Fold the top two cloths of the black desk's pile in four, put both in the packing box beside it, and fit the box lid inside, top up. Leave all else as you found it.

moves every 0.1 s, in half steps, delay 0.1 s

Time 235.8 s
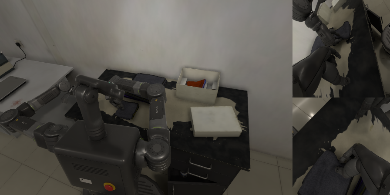C544 R433707441543589484417545532003t516530625i518552626m507544565r490541558l479541553e499646402 L384695441501600509400502492047t515495625i515410625m506457574r490460566l478461560e312649377

R554406494509524504500t500516496r500501499l500501499 L518484495496488498500
R568398494512530505500m500501499 L522480494496486498500
R572396493513532506500r499501499 L523478496496484498500
R577396493513534506500r499501499e578440472 L526480497498482497500
R581402493513534506500e577442465 L529480495497480495500
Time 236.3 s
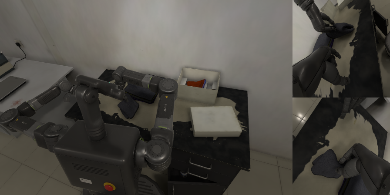C544 R443689441537591484423540549004t515529625i517552626m507545563r490542557l478542551e515636399 L388692440502600507401503484047t515495625i515410625m506457574r490460566l478461560e312648378

R595416492515540505500 L542480492494472494500
R610438490518544508500 L556480489491462492500
R628456489521552509500 L573480486489450488500
R638468488522556510500e610490423 L582478486488442486500
R643474488522558510500e607496414 L588478484486438487500
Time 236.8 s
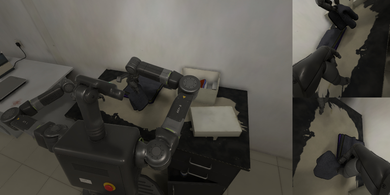C544 R468668439525596487445525579004t512529625i517551626m507545563r490543556l478542551e538626388 L399688438507600502410507456047t515495625i515410625m506457574r490460566l478461560e313649381

R645476488524558509500e598502410 L590480483485438486500e536504560
R643480488522556510500e586514409 L591482485486440487500
R643484488521552509500e575516409 L592486484488442486500
R640490487518546508500e566522410 L596494482489446488500
R638496488517542506500e555520411 L600500482490452490500
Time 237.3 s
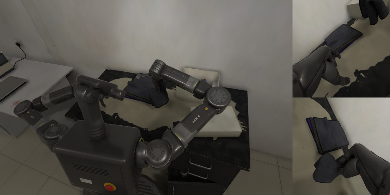C544 R499664438512599496483507598003t511530625i517551625m507545563r490543556l478542551e561628366 L419684435517599497439508421047t515495625i515410625m506457574r490460566l478461560e323650396

R635502487515538505500 L603504483490458490500
R634504488515536505500 L605506482490460490500
R631504487515536505500 L601508479491460492500
R625502489515536505500 L598506481492462493500e632512563
R606502488512530505500 L581504484493468492500e615506545
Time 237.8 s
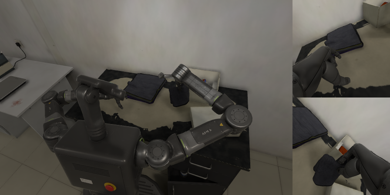C544 R535664436506600507519492598003t510530625i517551625m507545563r490543556l478542551e573634345 L446685431527596497476503403047t515495625i515410625m506457574r490460566l478461560e349655417

R574500492508520502500 L558504488494476494500e582504527
R541500495504512500500 L531502494498486497500
R515496498 L512498498499494498500
R502496499502502499500
R497496499
